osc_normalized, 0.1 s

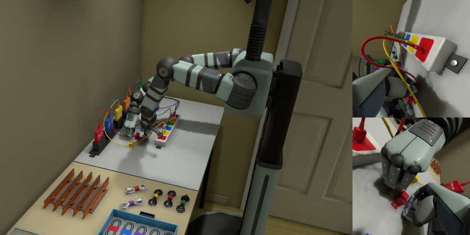R 559 11 1, -1 0 -100, 0 100 0, 0, tips 15 33 90, 16 44 91, 6 38 52, -8 36 47. L 497 8 15, 34 0 -94, 0 100 0, 0, tips 11 -36 104, 14 -43 105, 5 -38 53, -8 -36 47. Base. Camera 44 1485 945, 18 -87 -46, -96 -25 10

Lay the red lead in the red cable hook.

[0.002, -0.003, -0.004, 0.000, 0.000, 0.000, 1.00, 0.000, 0.000, 0.000, 0.000, 0.000, 0.000, 0.000, 0.000, 0.000, 0.000, 0.000, 0.000, 0.001, -0.011, 0.003, 0.000, 0.000, 0.000, 1.00, 0.000, 0.000, 0.000, 0.000, 0.000, 0.000, 0.000, 0.000, 0.000, 0.000, 0.000, 0.000, 0.000, 0.000, 0.000]
